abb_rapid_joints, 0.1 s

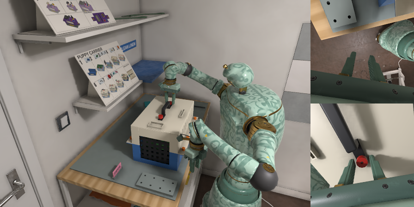R joints 125 29 -87 93 -114 131 141, 475 -125 1153, 0 0 -100, 85 -53 0, 34. L joints 107 69 -83 126 143 -124 52, 398 302 1019, 0 2 -100, -76 -65 -1, 30. Torso joints 277. Base. Camera 597 1039 1728, -2 -89 -45, -100 3 -1
T_ROB_R: MoveAbsJ [125.4,29.4,-86.6,92.6,-114.4,131.1,141.3], vmax, fine, tool0;
T_ROB_R: g_MoveTo 34.1;
T_ROB_L: MoveAbsJ [107.2,69.0,-83.4,125.6,142.6,-124.3,51.7], vmax, fine, tool0;
T_ROB_L: g_MoveTo 30.5;
Set_torso [276.8];
Set_base [0.0,0.0,0.0];

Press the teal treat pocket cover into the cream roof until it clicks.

T_ROB_R: MoveAbsJ [129.0,28.6,-87.4,89.6,-113.5,133.7,137.7], vmax, fine, tool0;
Set_base [-0.1,0.1,0.0];
